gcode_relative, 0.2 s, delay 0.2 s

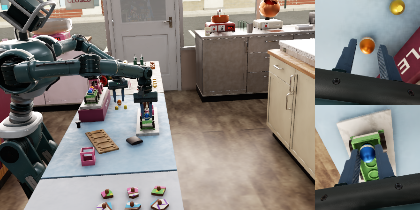R 564 -63 927, 0 1 -100, -100 0 0, 26. L 398 375 875, -1 0 -100, -97 -26 1, 36. Base. Camera 591 -1632 1508, 2 95 -32, 100 -3 -5

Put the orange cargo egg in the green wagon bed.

T1 G91 G1 X-0.1 Y0.1 Z-0.7 A0.0 B0.0 C0.0 S21.8
T2 G91 G1 X0.2 Y-0.3 Z-0.6 A0.0 B-0.1 C0.0 S30.3
